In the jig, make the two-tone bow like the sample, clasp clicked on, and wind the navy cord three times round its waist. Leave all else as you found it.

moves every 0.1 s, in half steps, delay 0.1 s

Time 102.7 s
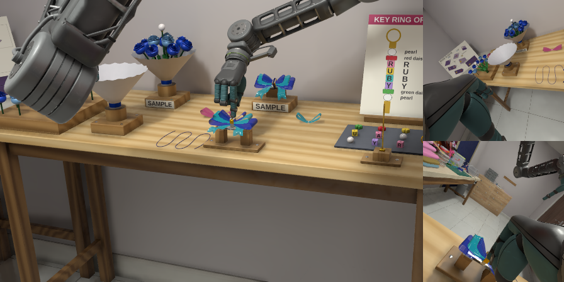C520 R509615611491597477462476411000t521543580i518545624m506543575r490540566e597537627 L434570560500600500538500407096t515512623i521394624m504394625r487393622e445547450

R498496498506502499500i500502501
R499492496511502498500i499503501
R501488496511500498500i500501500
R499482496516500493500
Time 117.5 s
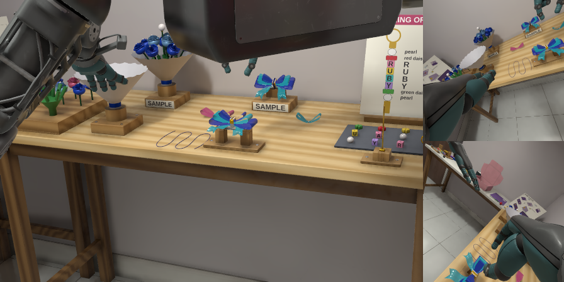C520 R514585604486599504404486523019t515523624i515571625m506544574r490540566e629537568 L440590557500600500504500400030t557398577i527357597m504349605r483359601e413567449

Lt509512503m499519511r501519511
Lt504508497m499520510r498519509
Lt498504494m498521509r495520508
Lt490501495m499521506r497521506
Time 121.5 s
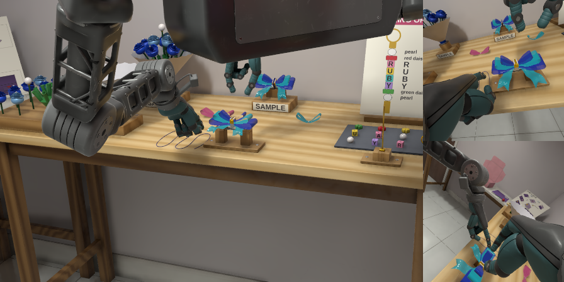C520 R515597604486599503404486523011t515529625i515565626m507544575r490540566e628541567 L485629595525595484490486401000t530416587i527357597m505461565r490462559e443576492

R502498502 L511532515
L503524505
L500520500
L497514495
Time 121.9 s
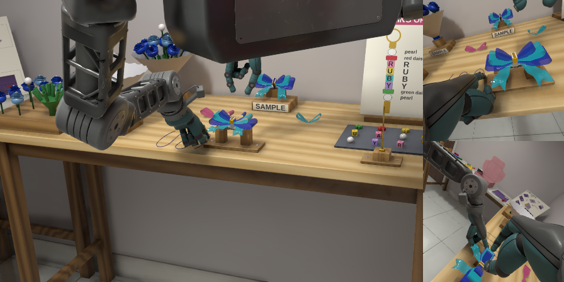C520 R515597605487599503404486523011t515529625i515565626m507544575r490540566e628541567 L488636598525595484490486401000t530416587i527357597m505460564r490462559e447575496

L494510489
L490508478
L486506469
L482504460
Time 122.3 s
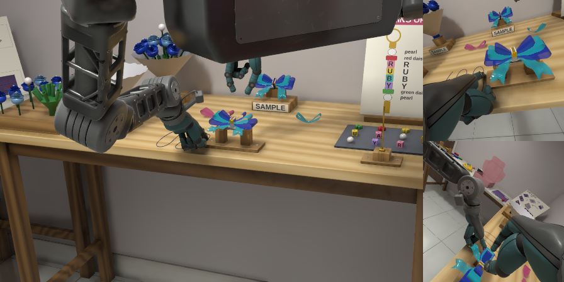C520 R515597605487599503404486523011t515529625i515565626m507544575r490540566e628541567 L487638596526596485490487401000t530416587i528355595m505460564r490462559e446576493

L479502453
L478502449
L476502448
L476502448
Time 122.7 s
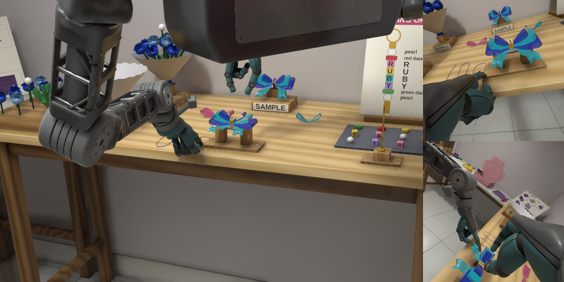C520 R515597605486599503404486523011t515529625i515565626m507544575r490540566e628541567 L483638587526596485490488401000t530416587i528355595m505460564r490462559e441579484

L477502451
L484502466
L493502484
hold
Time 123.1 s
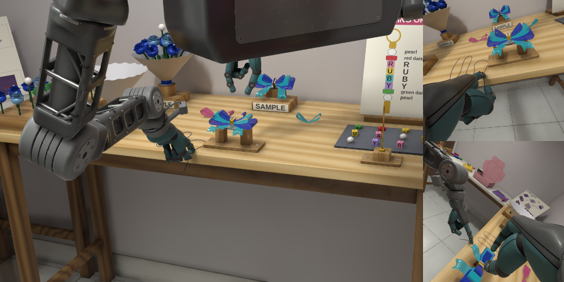C520 R515597605486599503404486523011t515529625i515565626m507544575r490540566e628541567 L479638578525596485490488401000t530416587i528355595m505460564r490462559e436580475

hold
hold
hold
hold
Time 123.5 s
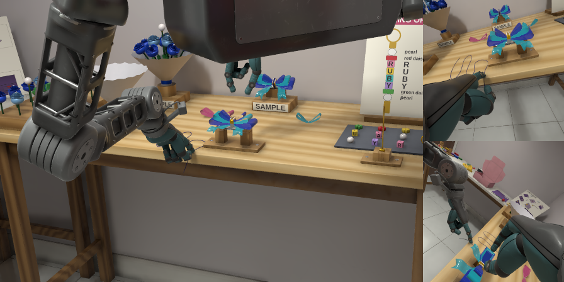C520 R515597605487599503404486523011t515529625i515565626m507544575r490540566e628541567 L478638578526596485490487401000t530416587i528355594m505460564r490462559e436580475

hold
hold
hold
L497486493t500501501
L489470484
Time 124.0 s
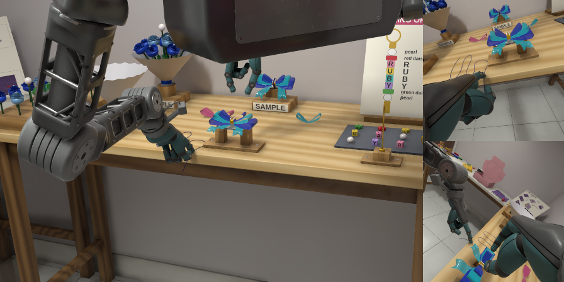C520 R515597605487599503404486523011t515529625i515565626m507544575r490540566e628541567 L478638578526596485490487401000t530416587i528355594m505460564r490462559e436580475

L467462459
L448464434t500501501
L437474416500502500500t500501501
R493504496 L437480410502504498500t500501501
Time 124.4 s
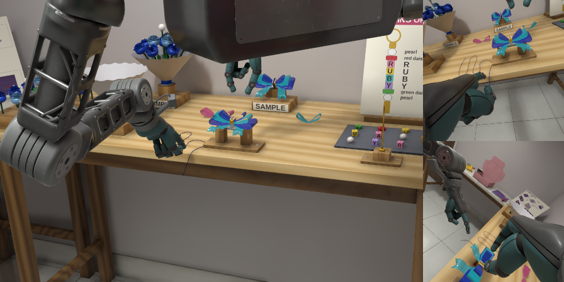C520 R515597605487599503404486523011t515529625i515565626m507544575r490540566e628541567 L472631569525596485490487401000t530417588i527357597m505460564r490462559e430578466

R462514488 L439484408503504496500
R427526479 L439488408505502497500
R407530475 L437488408504502499500
R405530475 L442488415502504498500e444430421
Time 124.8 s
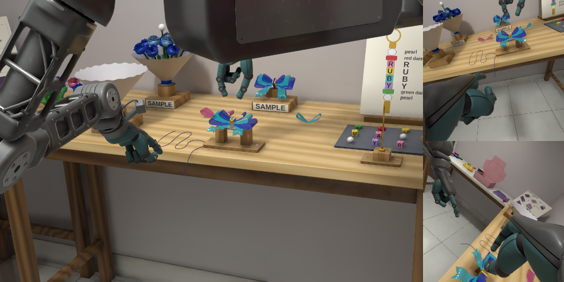C520 R507600603487599503404486523011t515529625i515565626m507544575r490540566e622547568 L459628550526596487488490401000t530418589i527357597m505460564r490462559e418570446

R407532475 L466492448
R411532476502500500500 L487498483
R429538480509500498500
R448548483518500493500
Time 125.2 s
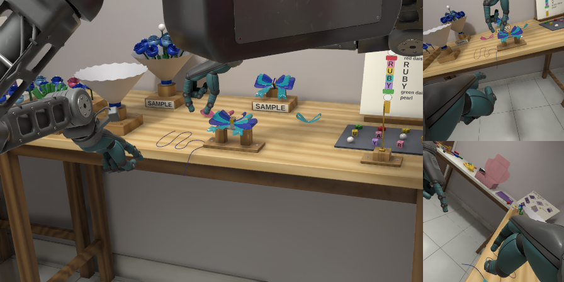C520 R487607597487599503404486523011t515529625i515565626m507544575r490540566e604560569 L451626538527596488486491401000t530418589i527357597m505460564r490462559e410561435

R470562488527500489500 L500500500500500500500
R485570491534500484500
R495574495538500483500
R497568495538500485500
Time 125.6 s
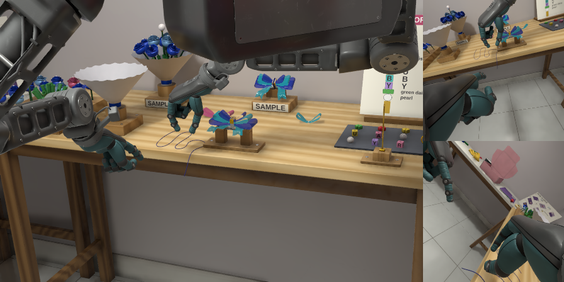C520 R479619595495598521403490520011t515529625i515565626m507544575r490540566e594567565 L451626538527596488486491401000t530418589i527357597m505460564r490462559e410561435

R499542496524500493500
hold
hold
hold
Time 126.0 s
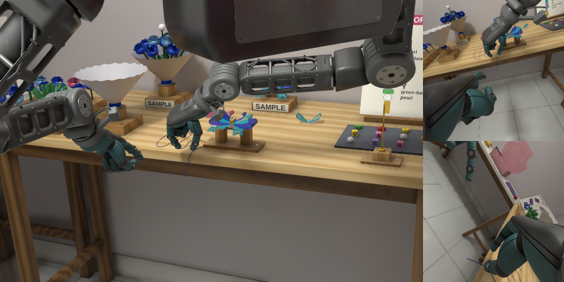C520 R479628595501593537402493519011t515529625i515565626m507544575r490540566e591572559 L451626538527596488486491401000t530418589i527357597m505460564r490462559e410561435

R498500500
hold
R500506500505500497500
R499524496516500493500
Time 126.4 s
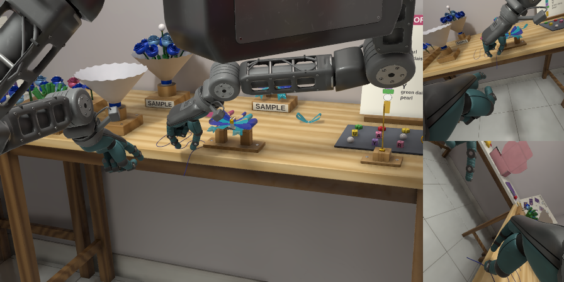C520 R479628595501593537402493519011t515529625i515565626m507544575r490540566e591572559 L451626538527596488486491401000t530418589i527357597m505460564r490462559e410561435

R496542491525500489500
R494546491527500489500
R496538497522500490500
R504526509513500495500
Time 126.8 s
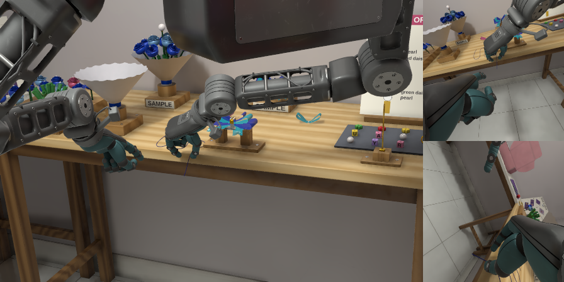C520 R479635594507586551402497518011t515529625i515565626m507544575r490540566e587576555 L451626538527596488486491401000t530418589i527357597m505460564r490462559e410561435

R509514516e499498506
R507506514e502496509
Re501498504
hold
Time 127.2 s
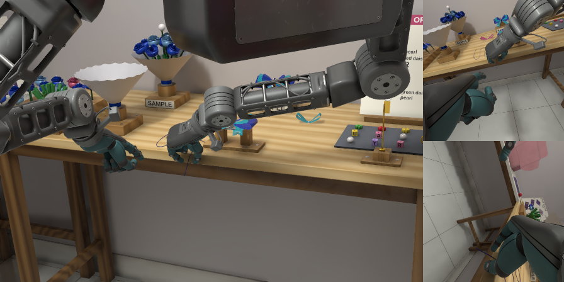C520 R480639597509583556402499518011t515529625i515565626m507544575r490540566e586576554 L451626538527596488486491401000t530418589i527357597m505460564r490462559e410561435

hold
Rt500507500i501495500
L500500500
Ri501494500
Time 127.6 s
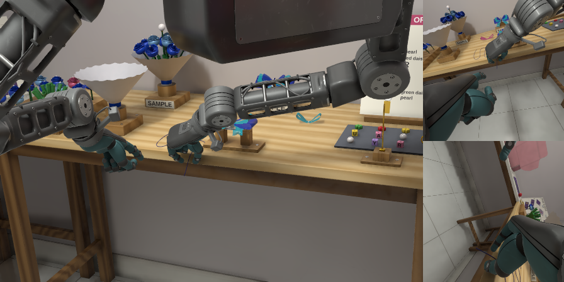C520 R480639597509583556402498518010t515530625i515564626m507544575r490540566e587576554 L451626538527596488486491401000t530418589i527357597m505460564r490462559e410561435

Rt500506500i501494500
Rt499505500i500495500
Rt499505500i500494500
Rt500505500i500494500
